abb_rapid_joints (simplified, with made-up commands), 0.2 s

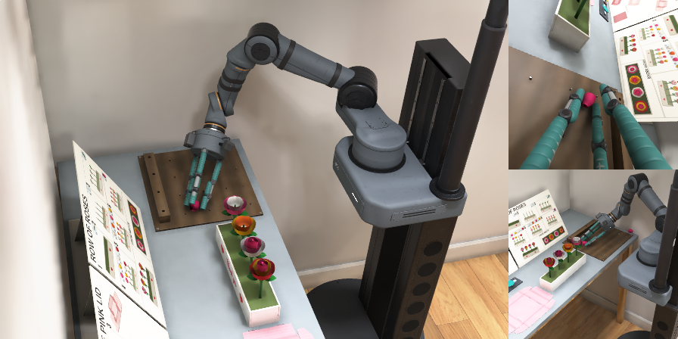R joints 87 -63 61 100 65 66 -85, 535 -94 27, 41 72 -56, 28 48 83, 37. Torso joints 717. Base. Camera 821 1331 1332, -23 -74 -63, -96 27 5
MoveAbsJ [87.1,-63.5,60.5,100.4,65.2,66.1,-84.9], v10, fine, tool0;
g_MoveTo 37.5;
Set_torso [717.2];
Set_base [0.0,0.0,0.0];

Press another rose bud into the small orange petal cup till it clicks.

MoveAbsJ [85.2,-63.3,54.1,103.2,63.3,62.1,-78.0], v150, fine, tool0;
Set_base [0.0,0.1,0.0];
